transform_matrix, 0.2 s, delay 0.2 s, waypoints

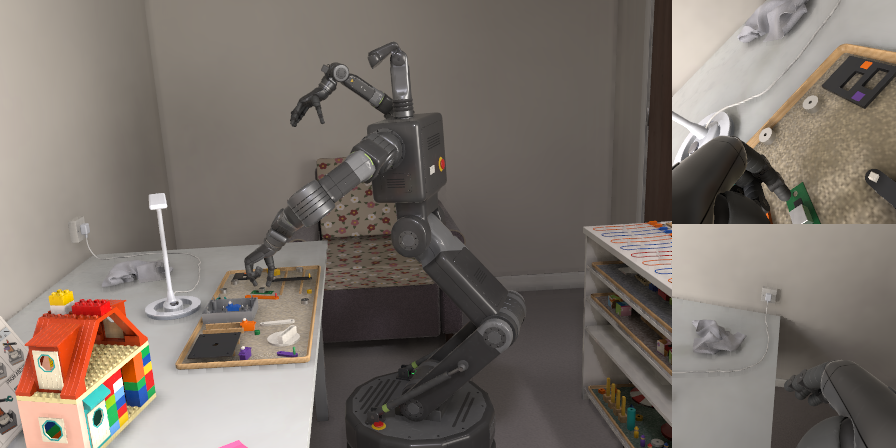R 461 -226 478, -5 41 -91, 99 12 0, 96, tips 15 -12 123, 21 106 124, 4 106 125, -13 107 122, -28 104 102. L 386 331 39, 0 0 -100, -99 -16 0, 15, tips 15 -25 124, 16 -68 125, 7 -43 74, -10 -41 66, -21 -39 60. Base. Camera -648 1992 696, 41 -88 -24, -91 -40 -7
right matrix: -0.109 0.993 -0.052 0.461 0.904 0.121 0.411 -0.226 0.414 -0.003 -0.910 0.478; gripper: 0.096; thumb: 0.015 -0.012 0.123; index: 0.021 0.106 0.124; middle: 0.004 0.106 0.125; ring: -0.013 0.107 0.122; little: -0.028 0.104 0.102
left matrix: 0.164 -0.986 -0.002 0.386 -0.986 -0.164 -0.004 0.331 0.004 0.003 -1.000 0.039; gripper: 0.015; thumb: 0.015 -0.025 0.124; index: 0.016 -0.068 0.125; middle: 0.007 -0.043 0.074; ring: -0.010 -0.041 0.066; little: -0.021 -0.039 0.060
base: 0.000 0.000 0.000

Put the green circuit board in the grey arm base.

right matrix: -0.105 0.993 -0.057 0.461 0.906 0.119 0.405 -0.226 0.409 -0.009 -0.912 0.478
left matrix: 0.162 -0.987 -0.007 0.386 -0.987 -0.162 -0.007 0.330 0.005 0.008 -1.000 0.026; thumb: 0.015 -0.026 0.124; index: 0.015 -0.068 0.125; middle: 0.006 -0.043 0.074
base: 0.001 0.000 0.000
